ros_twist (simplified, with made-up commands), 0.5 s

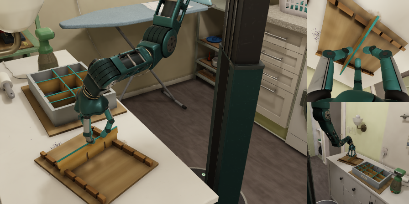R 415 317 90, 0 0 -100, -71 70 0, 31, tips 0 -23 152, 21 12 153, -20 12 152. Base. Camera 289 1136 689, -6 -86 -51, -100 7 0

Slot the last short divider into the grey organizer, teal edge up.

twist: {linear: {x: 0.000, y: 0.000, z: -0.050}, angular: {x: 0.00, y: 0.00, z: 0.00}}
gripper: {position: 0.012}
thumb: {thumb_x: 0.000, thumb_y: 0.018, thumb_z: 0.000}
index: {index_x: -0.016, index_y: -0.009, index_z: 0.000}
middle: {middle_x: 0.013, middle_y: -0.008, middle_z: 0.000}
cmd_vel: {linear: {x: 0.000, y: 0.000}, angular: {z: 0.000}}
